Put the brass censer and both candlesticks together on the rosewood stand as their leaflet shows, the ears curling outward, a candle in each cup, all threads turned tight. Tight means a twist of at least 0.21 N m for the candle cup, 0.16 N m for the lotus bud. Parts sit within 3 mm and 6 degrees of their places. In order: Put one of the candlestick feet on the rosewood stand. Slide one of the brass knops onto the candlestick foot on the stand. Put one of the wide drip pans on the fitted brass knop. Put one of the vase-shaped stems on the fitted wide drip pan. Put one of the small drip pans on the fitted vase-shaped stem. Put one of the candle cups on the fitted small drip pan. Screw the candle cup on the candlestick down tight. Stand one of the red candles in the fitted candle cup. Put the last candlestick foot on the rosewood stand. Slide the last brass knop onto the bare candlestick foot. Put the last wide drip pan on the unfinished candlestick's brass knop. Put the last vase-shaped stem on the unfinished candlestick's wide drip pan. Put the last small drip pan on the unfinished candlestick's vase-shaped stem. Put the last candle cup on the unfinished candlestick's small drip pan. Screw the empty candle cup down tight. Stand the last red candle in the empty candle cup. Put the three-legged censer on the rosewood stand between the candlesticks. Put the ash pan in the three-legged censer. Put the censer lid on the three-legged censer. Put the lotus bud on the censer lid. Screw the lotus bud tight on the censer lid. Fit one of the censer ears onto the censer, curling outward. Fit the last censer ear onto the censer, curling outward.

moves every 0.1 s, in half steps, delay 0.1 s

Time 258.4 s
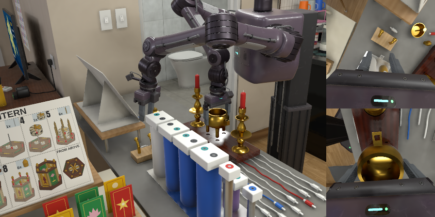C523 R555656571499600500414500449108e525530610 L477633540486598510558500581044e544541489

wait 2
R502492502500500500500
hold
R502496504
R504502504502498502500
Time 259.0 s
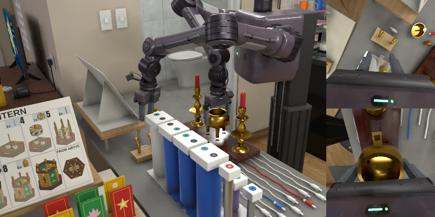C523 R555655571500600500414500450108e525530610 L477633540486598510558500581044e544541489

R504508504
R502510502500500500500
R502508502
R502504502e492520503
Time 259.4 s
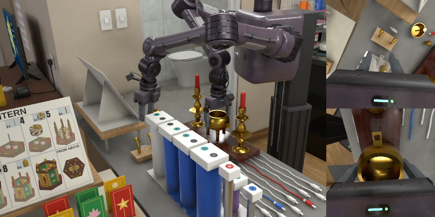C523 R555658571499600501414500449108e525532608 L478633540486598510558500581044e544541489

R502498502
hold
hold
hold
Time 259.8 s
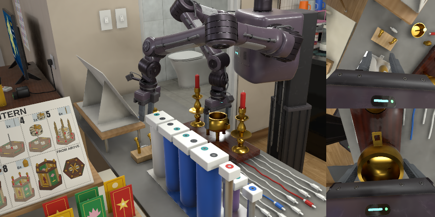C523 R555660571499600501414500449108e524535609 L477633540486598510558500581044e544541489

hold
R502494502e493514511
R502496502e489524513
R502502502500500500510e489518511
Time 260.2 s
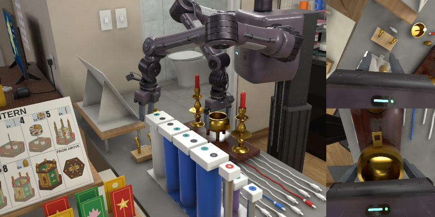C523 R555660571499600501414500449108e523536609 L478633540486598510558500581044e544541489

Re495510506
hold
hold
hold
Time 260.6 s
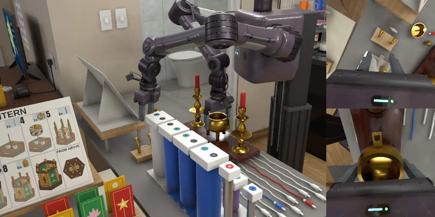C523 R555661571499600501414500449110e522539610 L477633540486598510558500581044e544541489

hold
hold
hold
R500480502
R502456502
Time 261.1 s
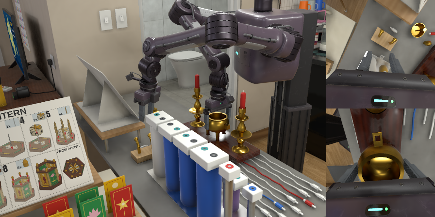C523 R555660571499600501414500449110e522539610 L477633540486598510558500581044e544541489

R502434502
R502422502500500500460
R494430504500504500460
R487448507498508500460
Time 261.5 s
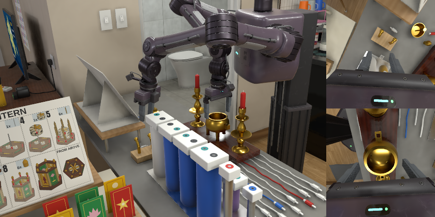C523 R555646571499600501414500449110e523530617 L478633540486598510558500581044e544541489

R473470510498514498500
R457486513498520498460
R435494519496528498460e495498559
R418498523494536498469
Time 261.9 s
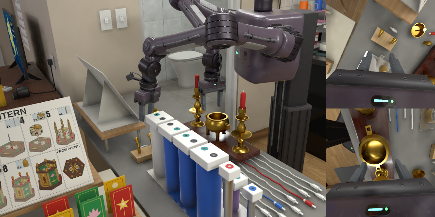C523 R547640573500600499408500461070e523526627 L478633540486598510558500581044e544541489

R408498527494542498500
R406498528494544498500
R404500528492544501500
R402500528492544501500
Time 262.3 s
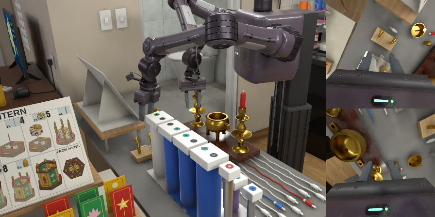C523 R526640579501600494400500492040e522527643 L477633540486598510558500581044e544541489

R402498526492544501500e501514542
R404498526494544502500
R412504525494542502500
R424514522494538502500e492536523
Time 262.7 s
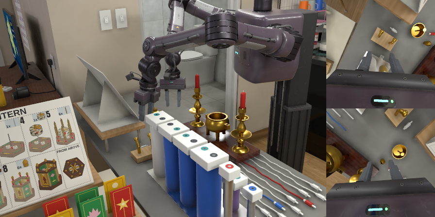C523 R504640584497599489403500525040e522530653 L477632540486598510558500581044e544541489

R433530519494536504500e485552517
R441544517494536504500
R453556512496530504500
R465560509496524502500
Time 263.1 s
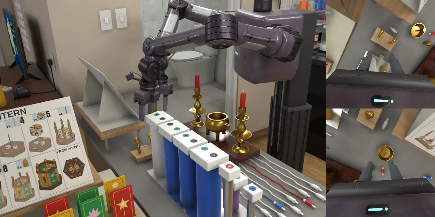C523 R490648588492599486414500551040e520540658 L477632540486598510558500581044e544541489

R480552504498514502500
R494542502500506502500
R502522500
hold
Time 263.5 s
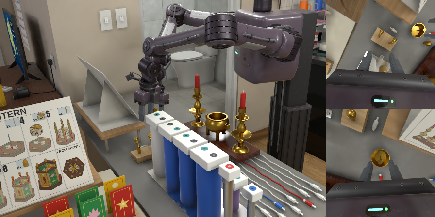C523 R486659589490599486419500559040e517548656 L477633540486598510558500581044e544541489

R502498500
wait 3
R504502500
R504514498e496520500
R504528498e494538502
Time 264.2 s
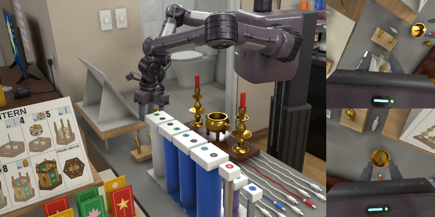C523 R485659589490599486419500558040e517548656 L477632540486598510558500581044e544541489

R502534500
R502530500500500500460
R502520500
R502508502
